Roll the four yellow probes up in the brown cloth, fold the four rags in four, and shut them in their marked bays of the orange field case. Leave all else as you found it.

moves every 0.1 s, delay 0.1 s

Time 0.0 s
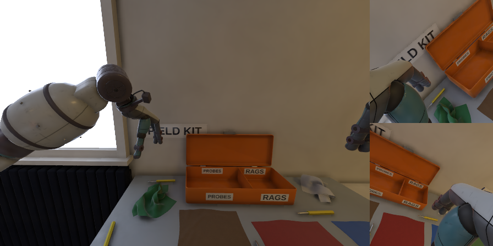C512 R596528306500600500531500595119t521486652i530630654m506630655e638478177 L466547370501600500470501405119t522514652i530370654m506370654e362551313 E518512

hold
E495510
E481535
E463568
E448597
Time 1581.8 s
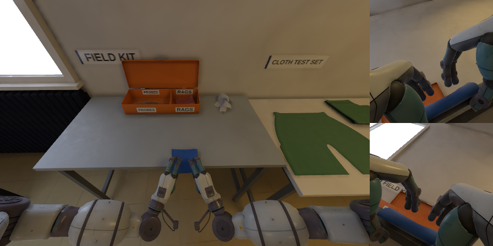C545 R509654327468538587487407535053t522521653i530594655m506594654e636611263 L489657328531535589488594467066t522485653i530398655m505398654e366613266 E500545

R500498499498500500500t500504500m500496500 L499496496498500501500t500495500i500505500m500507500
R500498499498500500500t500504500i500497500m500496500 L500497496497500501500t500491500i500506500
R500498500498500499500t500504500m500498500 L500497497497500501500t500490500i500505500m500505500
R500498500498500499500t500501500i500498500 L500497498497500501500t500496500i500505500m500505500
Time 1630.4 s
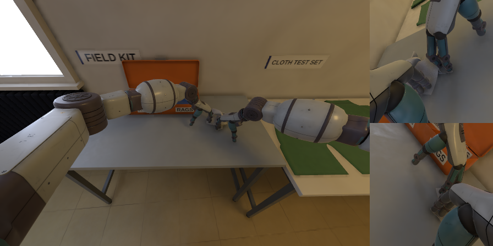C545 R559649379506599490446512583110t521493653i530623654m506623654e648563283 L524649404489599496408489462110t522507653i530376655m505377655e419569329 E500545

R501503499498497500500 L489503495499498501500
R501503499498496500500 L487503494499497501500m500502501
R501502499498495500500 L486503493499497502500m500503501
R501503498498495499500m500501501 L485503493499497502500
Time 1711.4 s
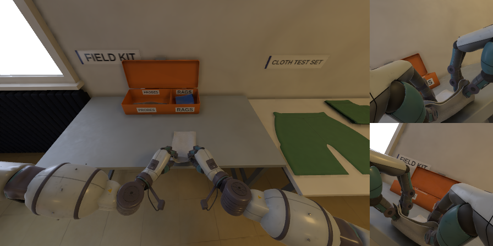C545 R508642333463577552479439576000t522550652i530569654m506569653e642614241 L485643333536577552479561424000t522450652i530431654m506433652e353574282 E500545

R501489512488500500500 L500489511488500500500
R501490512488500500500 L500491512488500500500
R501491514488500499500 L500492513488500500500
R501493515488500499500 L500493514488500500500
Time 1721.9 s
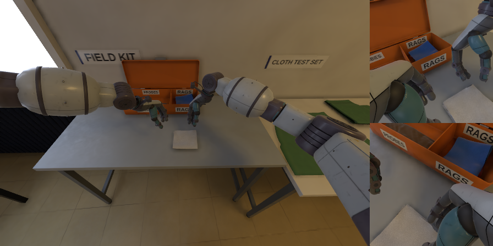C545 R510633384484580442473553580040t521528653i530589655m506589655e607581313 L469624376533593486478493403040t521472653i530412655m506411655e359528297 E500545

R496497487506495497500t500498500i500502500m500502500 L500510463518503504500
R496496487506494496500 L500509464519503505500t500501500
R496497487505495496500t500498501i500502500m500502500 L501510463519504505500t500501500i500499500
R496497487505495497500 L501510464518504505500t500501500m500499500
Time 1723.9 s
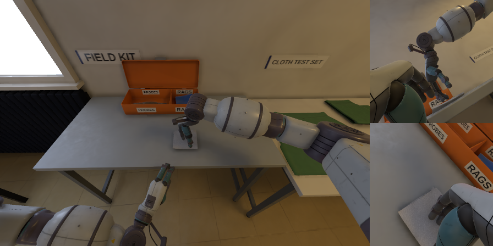C545 R502643360512594469464533587059t521518653i530598655m506597655e612583309 L482654315530546583484589456055t521480653i530404655m506404654e356602265 E500545

L505509501t500509500i500491500m500491500
R500501500 L502503501m500494500
L499501500500500500500
hold
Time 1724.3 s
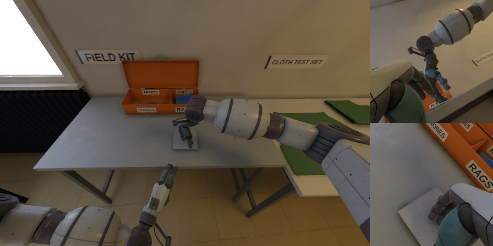C545 R502645360512594469464533587059t521518653i530598655m506597655e612584309 L484657316531542585486591460072t521488653i530396655m506396654e361607266 E500545

hold
L500500501
R500501500
R500502500
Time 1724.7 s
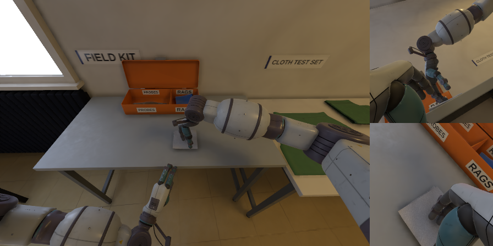C545 R502645360512594469464533587059t521518653i530598655m506597655e612584309 L484657316531542585486591460073t521489653i530395655m506396654e360607266 E500545

R500503500
R500503500
R500503500
R500503500
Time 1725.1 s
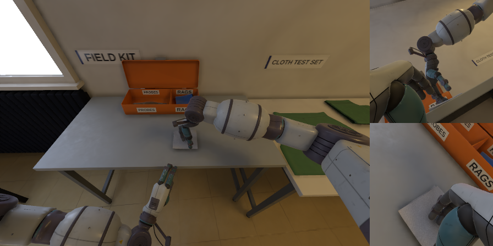C545 R502646360512594469464533587059t521518653i530598655m506597655e612584309 L484657316531542585486591460073t521489653i530395655m506396654e360607266 E500545

R500503500
R500503500
R500502500
R500502500
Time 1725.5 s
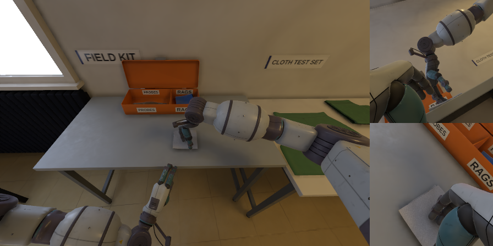C545 R502647360512594469464533587059t521518653i530598655m506597655e612585308 L484657316531542585486591460073t521489653i530395655m506396654e360607266 E500545

Rm500501500
R500502500
hold
Rm500502500
hold
R500502498500500499500
R500502495i500502500m500502500
R500502492
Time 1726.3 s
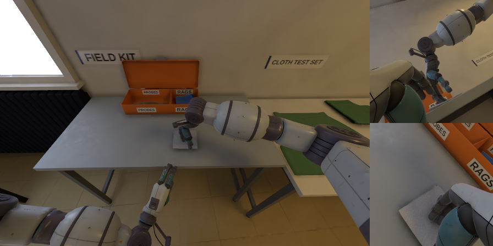C545 R502647360512595470464532588059t521518653i530597655m506598654e612585308 L484657316531542585486591460073t521489653i530395655m506396654e360607266 E500545

R500502489
R500503486
R500503483
R501502482
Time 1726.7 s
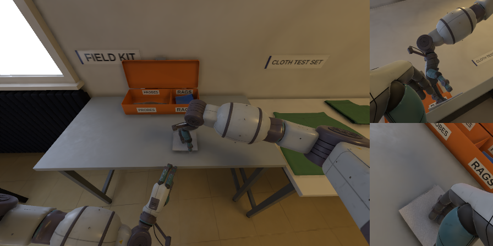C545 R501647356513595471465532588060t521518653i530598654m506599654e613586307 L484657316531542585486591460073t521489653i530395655m506396654e360607266 E500545

R501503481m500499500
R501503482
R500503482499499500500
R500503482i501500500
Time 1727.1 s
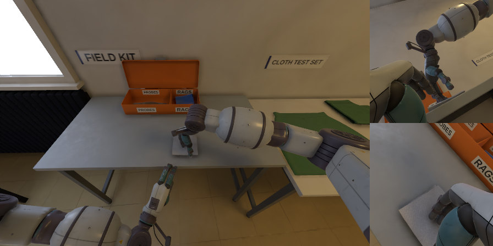C545 R502647349512595471465532588060t521518653i530598654m506598654e615587305 L484657316531542585486591460073t521489653i530395655m506396654e360607266 E500545

R500503481
R501502481
R501502482i500500501
R501503482
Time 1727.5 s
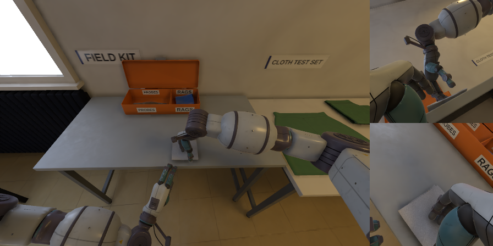C545 R502648342512595471464531588059t521518653i530598654m506598654e617588303 L484657316531542585486591460073t521489653i530395655m506396654e360607266 E500545

R500503482
R500503481i500501500
R500503482
R501503482
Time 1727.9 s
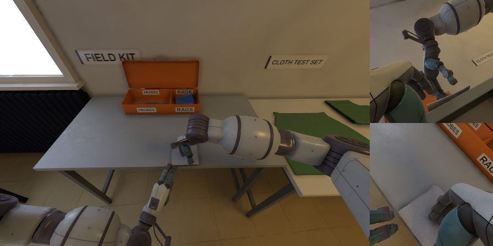C545 R502648335512595471464531588059t521518653i530597655m506598654e618590301 L484657316531542585486591460073t521489653i530395655m506396654e360607266 E500545

R501503482
R501503483
R500503485i500502500
R500503489m500501501
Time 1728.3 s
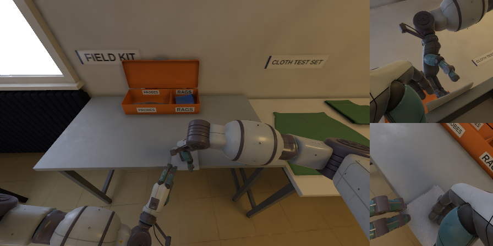C545 R502648329512595472464531588059t521518653i530597655m506598654e619591300 L484657316531542585486591460073t521489653i530395655m506396654e360607266 E500545

R501503492
hold
hold
hold
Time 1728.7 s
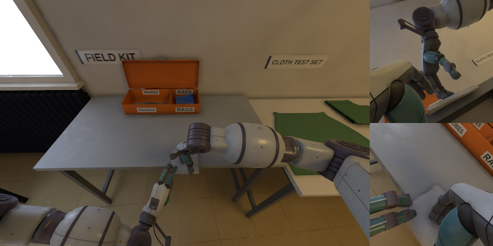C545 R502648326512595471464531588060t521518653i530598655m506598655e620592299 L484657316531542585486591460073t521489653i530395655m506396654e360607266 E500545

hold
R501497500499500500500t501501500i500500501m500499500
R502493500t501502500i500498500m500498500
R504485501501500500500i500498500
R506479502504500501500t500509499i500494499m500497499
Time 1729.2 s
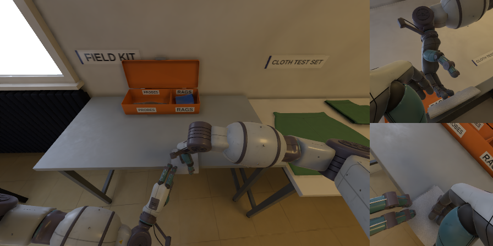C545 R502646325512595471464531588058t521519653i530597655m506597655e620591299 L484657316531542585486591460073t521489653i530395655m506396654e360607266 E500545

R509482502509501504500t500502500i500497500m500497500
R512491500514501506500t500503500i500497500m500497500
R515497498516501506500t500509499i500493499m500495499
R515498497517501506500t500502500i500497500m500498500e527500472
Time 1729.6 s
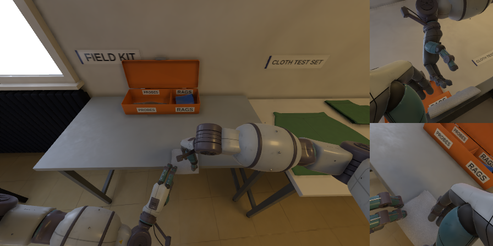C545 R506640327506599486463516592049t522524653i530593655m506594655e626589295 L484657316531542585486591460073t521489653i530395655m506396654e361607266 E500545

R514499497517501507500t500502500i500498500m500498500e527501470
R513500498517501507500t500505500i500496500m500497500e526503468
R513501497517501507500t500498500i500501500m500500501
R512501497517501507500t500498500i500501500m500499500
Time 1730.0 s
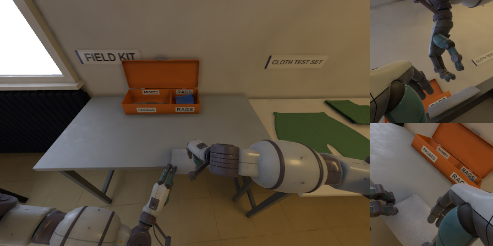C545 R511639327497600509464490593038t522530653i530588654m506590654e637590283 L484657316531542585486591460073t521489653i530395655m506396654e360607266 E500545

R508503493517500507500
R504505490517500506500t500499500
R501506488517500506500
R499507487517500507500t500499500i500501500m500501500e508515469
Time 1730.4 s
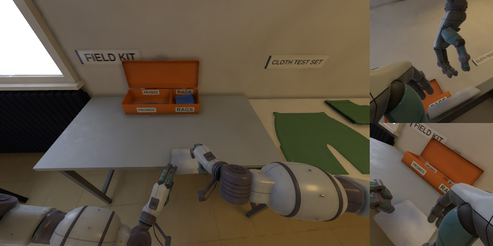C545 R514640325487593535467463587043t521527653i530590654m506590654e645596266 L484657316531542585486591460073t521489653i530395655m506396654e360607266 E500545

R499508486517500507500e506515470
R499509486517500506500t500498500i500502500m500502500e504516470
R498511486517500506500e502518471
R498512487518500507500t500498500i500502500m500502500e499518473
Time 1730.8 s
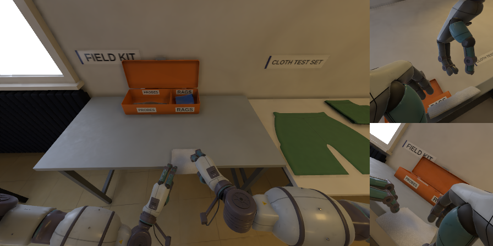C545 R513642321480582553471443577045t521525653i530591654m506591654e647600257 L484657316531542585486591460073t521489653i530395655m506396654e360607266 E500545

R497517488518500507500t500495500i500504500m500504500
R495520489517500506500t500498500i500502500m500502500
R494522490517500506500t500495500i500504500m500504500
R493523493517500506500t500498500i500501500m500502500
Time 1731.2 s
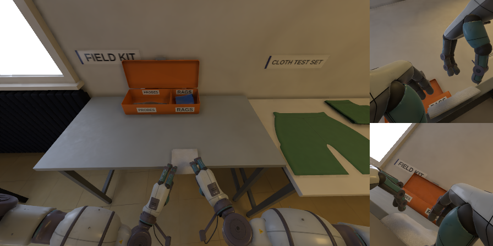C545 R511647317474565571477424561052t521522653i530595654m506594654e645608247 L484657316531542585486591460073t521489653i530395655m506396654e360607266 E500545

R494523499515499506500t500495500i500504500m500505500
R495522506512499505500t500499500i500501500m500501500
R497517510508500503500t500496500i500504500m500504500
R498512509505500502500t500493500i500507500m500506500e491508506
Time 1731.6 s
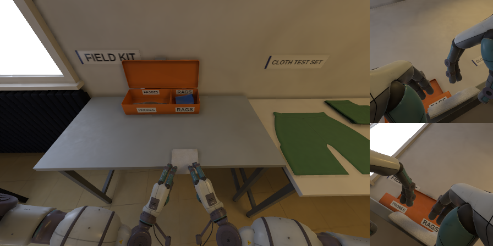C545 R509654318469547583483412544059t521518653i530598654m506598654e640616244 L484657316531542585486591460073t521489653i530395655m506396654e360607266 E500545

R499506506503500501500t500493500i500507500m500507500e496503506
R500502502
Ri500502500
hold
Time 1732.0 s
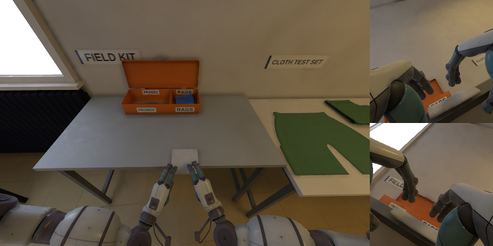C545 R509656320468543584484410540073t521511653i530605654m506605654e638618245 L484657316531542585486591460073t521489653i530395655m506396654e360607266 E500545

hold
R500500502 L502500502
R500500504501500501500 L504500503m500499500
R500501506 L506500504
R500501506502500501500 L506501504
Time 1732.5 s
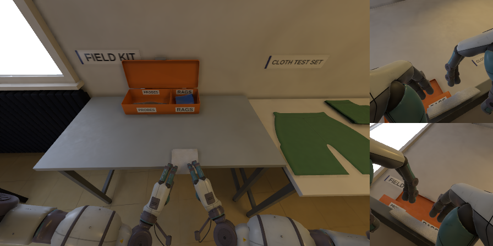C545 R509656321468543584485410540074t521511653i530605654m506605654e638618245 L485657317531542585486591460073t521489653i530395655m506395654e361607266 E500545

R500500505 L506500505501499500500
R500501505502501500500 L505500505
R500501505 L505500504
R500501505501500501500 L505501504
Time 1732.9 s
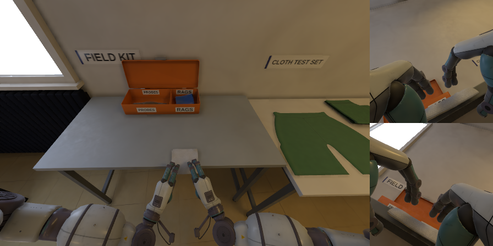C545 R509656323468541586486409538074t521511653i530605654m506605654e637619246 L487657319530541586486591461074t521489653i530395655m506395654e363609267 E500545

R500500505501500501500 L505500504500500499500
R500500505502500501500t501499500 L505500505
R500500505 L503501506501500500500
R500500505502500501500 L502501506502500500500
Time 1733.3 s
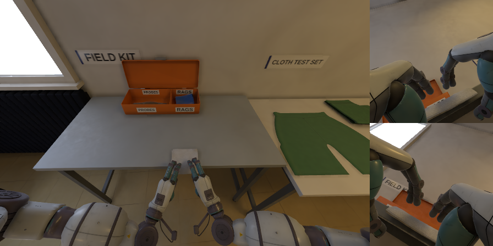C545 R509656325468538587487408536074t521511653i530605654m506605654e636619247 L489657321530541586487591461074t521489653i530395655m506395654e365610269 E500545

R500501505 L500501506
R500501505t500502500i500499500m500499500 L500500507501500499500
R500499505502500500500 L499500507502500499500e503498505
R500499504t500503500i500498500m500498500 L500501507
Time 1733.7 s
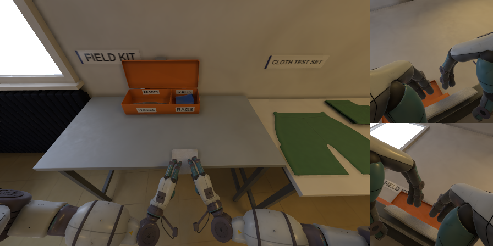C545 R509656327468537587488407534074t522511653i530605654m506605654e635620248 L489657323530539587487592463074t521489653i530395655m506395654e366611269 E500545

R501498503t500506500i500495500m500495500 L500501507502500500500
R501497501i500495500m500495500 L500501507
R501495498499500500500t500505500i500495500m500495500 L500500506502500499500
R500496497498500500500t500504500i500495500m500495500 L499500506t500497500i500502500m500502500
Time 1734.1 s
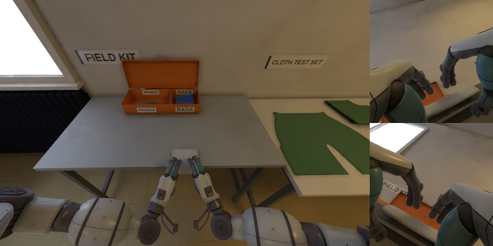C545 R509656328468535588488406533064t522516653i530601654m506601655e635620248 L489658326531537588488593465074t521489653i530395655m506395654e367611271 E500545

R500497497t500504500i500495500m500495500 L499499505t500495500i500505500m500505500
R500497497498500499500t499503500i500495500m500495500 L499497503t500494500i500505500m500506500
R500498498498500499500t499503500i500495500m500495500 L500496500t500495500i500505500m500505500
R500498498498500499500t500503500i500495500m500495500 L500495497499500501500t500496500i500505500m500505500
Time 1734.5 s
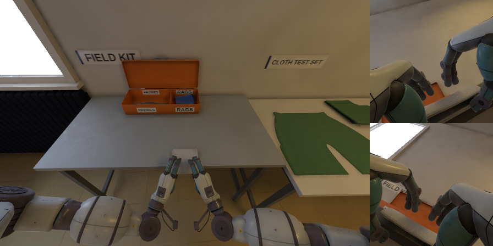C545 R509654327468538587487407535054t522520653i530595654m506595655e636619248 L489657328531535588488594467065t522485653i530399655m506399654e367610272 E500545

R500498499t500504500 L500496496498500501500t500496500i500505500m500505500
R500497499498500500500t500504500i500497500m500497500 L499496497497500501500t500496500i500505500m500505500
R500498500498500499500t500504500 L499497498t500496500i500505500m500505500
R500498499498500499500t500504500i500497500m500497500 L500497499498500501500t500496500i500505500m500505500
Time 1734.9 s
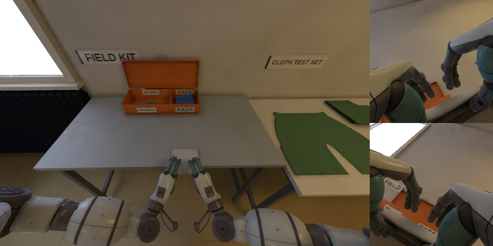C545 R509654327468540586486408538044t521524653i530589654m506589654e637618247 L489656327531538587487593464054t522480653i530405655m506406654e365609271 E500545

R501499499498500499500i500498500m500498500 L500498498497500501500t500496500i500505500m500505500
R500498500498500500500t500503500i500497500 L500498499497500501500t500496500i500505500m500505500
R500498500498500499500t500499500i500499500m500499500 L500498499497500501500t500496500
R500498500498500499500t500503500i500498500m500497500e502497504 L500498500t500496500i500504500m500503500
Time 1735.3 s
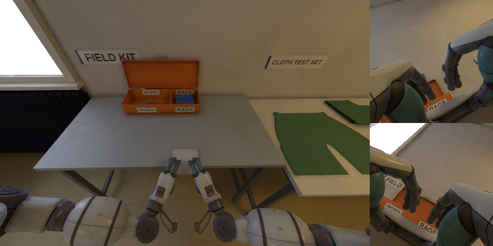C545 R509653327469543585485410540038t522528653i530586654m506587654e638617247 L489655326530541586486591461043t522475653i530412655m506412654e364608271 E500545

R500498499498500499500m500499500 L500497500498500501500t500496500m500502500e498496503
R500498500498500500500t500509499i500494499m500497499 L500498500497500501500t499496500i500503500m500503500e498495503
R500498500498500500500t500501500i500498500m500498500 L500497500497500501500t499496500
R500499500498500499500t500499500m500499500 L500498499497500500500t500499500m500501500
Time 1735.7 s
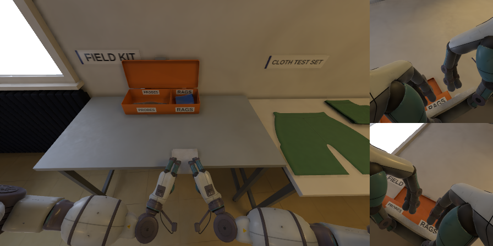C545 R509652326469546583484411543031t522532653i530583654m506585654e639616248 L489654326529545585485589458034t522471653i530416655m506415654e363606271 E500545

Rt500507499i500496500m500497500 Lt501492498i500506498m500503499
R500499500t500500501i500501500m500499500 Lt500498500i500501500m500501500
Rt500502500i500498500m500499500 Lt500495499i500503500m500501500
Rt500497501i500503501m500501501 Lt499503501i500497501m500499501
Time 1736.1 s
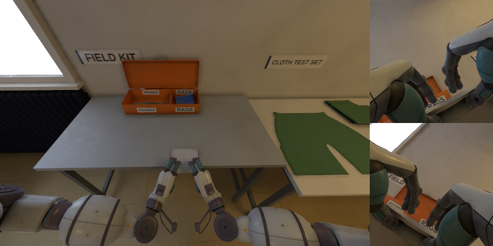C545 R509652326470547583484412545024t522536653i530580654m506582654e639616248 L489653326529547583485588456025t522465652i530420654m506418654e363606271 E500545

Ri500502500m500501500 Lt500502501
Rm500501500
hold
Rt500501500m500499500 Lt500498500i500501500m500501500
Rt500502500m499500500
Rt500508498i500497499m500498499 Lt500492498i500504499m500503499
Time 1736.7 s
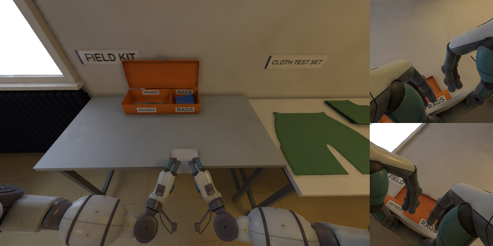C545 R509652326469547583484412545028t522534653i530583654m506582654e639616248 L489653326529547583485588456028t521466653i530418655m506418655e363606271 E500545

Rt500501500i500499500m500498500 Lt500499500i500501500m500502500
Rt500501500m501500500 Lt500496499i500502499m500502499
Rt500506499i500497500m500499500 Lt500503501i500498501m500500501
R500499500t500501500i500500501m500499500 Lt500499500i500502500m500502500
Ri500497500m500497500 Lt500495499i500503500
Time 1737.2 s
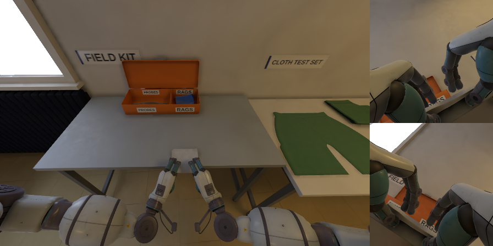C545 R509652326469547583484412545020t522540652i530580654m506581654e639616248 L489653326529547583485588456023t521463653i530419654m506420655e363606271 E500545

Rt500503499i500497499m500499499 Lt500501500i499500500m500501500
Rt500498501i500499500m500500501 Lt500501500i500499500
Rt500499500m500501500 Lt501494499i500504499m500503499
Rt500505499i500497499m500498500 Lt500500501i500501500m500502500
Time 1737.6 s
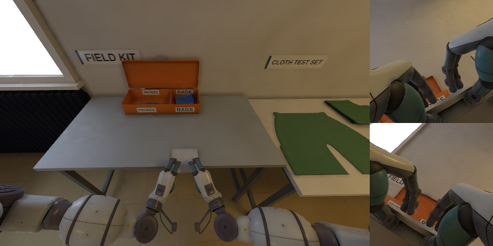C545 R509652326469547583484412545019t521539653i530579654m506580654e639616248 L489653326529547583485588456021t521462653i530421654m506421655e363606271 E500545

Rt500501500i500499500m500498500 L500499500t500501500i500499500m500501500
Rt500499500m500501500 Lt500494498i500504499m500503499
Rt501506498i500495499m500498499 Lt500499500i500501500m500501500
Rt500500501i500499500m500498500 Li500499500
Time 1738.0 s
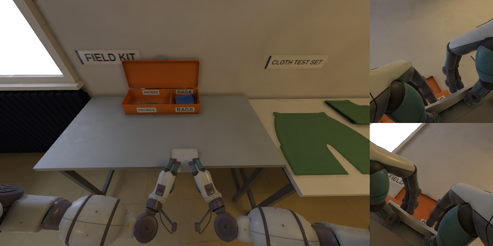C545 R509652326469547583484412545015t522542652i530577654m506579654e639616248 L489653326529547583485588456012t522457652i530425653m506425654e363606271 E500545

Rt500499500m500501500 Lt501493498i500503499m500503499
Rt500506499i500496499m500498500 Lt502482495i500511497m500506498
Rt502517494i500488496m500495498 Lt502482494i500511497m500506498
Rt500496501i500502501m500501501 Lt499509503i500495502m500497501
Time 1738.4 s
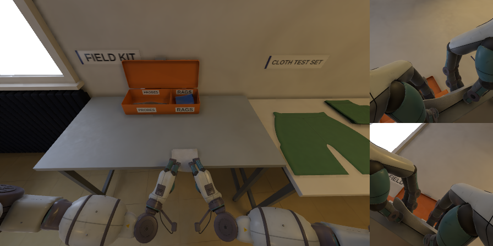C545 R509652326469547583484412545008t522546652i530573653m506577654e639616248 L489653326529547583485588456002t522450650i530428653m506428653e363606271 E500545

Rt499491503i500505502m500500501 Lt499504502i500498501m500499501
Rt500499500i500501500 Lt500499500i500502500m500501500
Rt501512496i500492497m500496498 Lt500494498m500503499
Rt502521493i500487496m500493497 Lt501489497i500507498m500505499
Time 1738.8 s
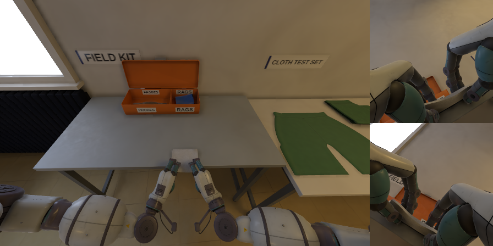C545 R509652326469547583484412545009t522545652i530573653m506576654e639616248 L489653326529547583485588456005t522452652i530427653m506427654e363606271 E500545

Rt499495503i500504502m500499501 Lt501492497
Rt499495502i500503501m500501501 Lt501493498
Rt501506498i500495498m500497499 Lt500494498i500504499
Rt502515495i500489497m500494498 Lt500496499i500502499m500502499
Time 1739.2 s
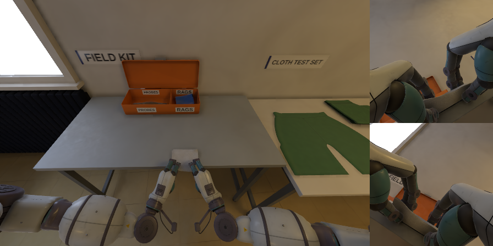C545 R509652326469547583484412545007t521546652i530573654m506574654e639616248 L489653326529547583485588456002t522451651i530428653m506429654e363606271 E500545

Rt501512496i500492498m500495499
R500499500t502516494i499490496m500495498 Lt501490497i499507498m500504499
Rt502517494i499489496m501495498 Lt502482493i499512496m501506497
Rt502518493
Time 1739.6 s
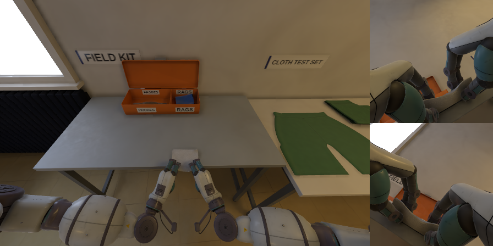C545 R509652326469547583484412545000t522550651i530570653m506571653e639616248 L489653326529547583485588456002t522451652i530428653m506429654e363606271 E500545

Rm500495498 L499499500i500512496m500507497
Ri500488496m500494498
hold
Lt502482493
Rt502518493i500488495
hold
L500500500
hold
